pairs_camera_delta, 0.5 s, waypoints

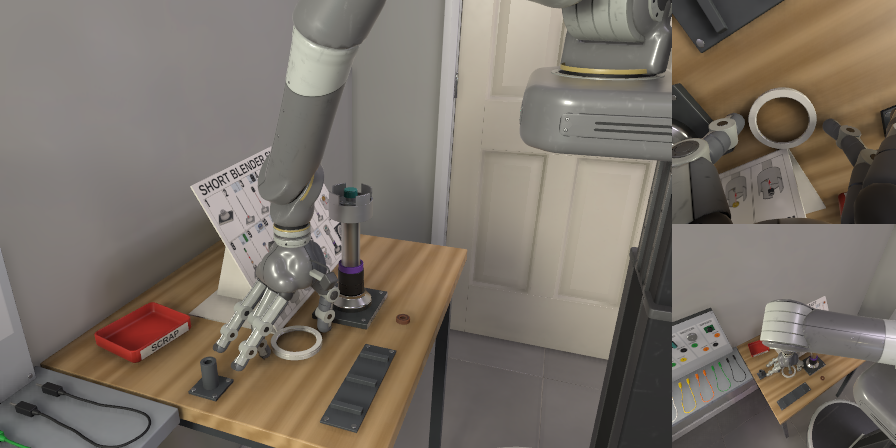R -71 189 923, 0 93 37, -78 23 -58, 102, tips 0 -63 176, 30 125 157, 0 62 178, -30 125 157. Base. Camera 1326, -1 -93 -38

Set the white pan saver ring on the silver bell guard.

position x=+0 y=+0 z=+0 rotation rx=+0.0 ry=+0.0 rz=+0.1 grip=-14 thumb thumb_x=+0 thumb_y=+6 thumb_z=+0 index index_x=+0 index_y=+0 index_z=+0 middle middle_x=+0 middle_y=-9 middle_z=+0 ring ring_x=+0 ring_y=+0 ring_z=+0 | base forward=+0 left=+0 turn_left=+0.0
